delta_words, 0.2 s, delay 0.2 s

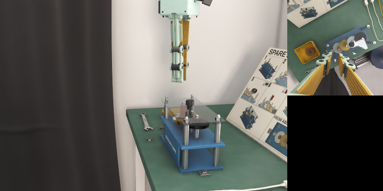R 104 159 868, 0 100 -2, -41 -1 -91, 24. Base. Camera 370, 0 25 97, 100 0 0

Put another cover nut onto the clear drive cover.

R left 37 down 54 away 85 tipaway 1 ccw 27 B500500500
